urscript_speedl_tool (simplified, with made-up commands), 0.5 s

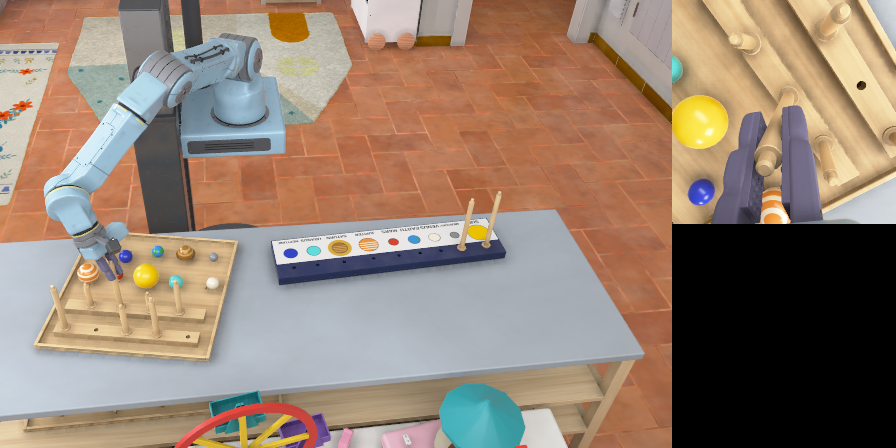R -436 1060 1043, 37 91 -20, -46 -1 -89, 11. Camera 1199, 3 65 76, 100 -5 0

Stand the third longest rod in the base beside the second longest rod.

speedl(in_tool([0.020, -0.001, -0.037, 0.00, 0.00, 0.00]), a=5)
rq_move(255)
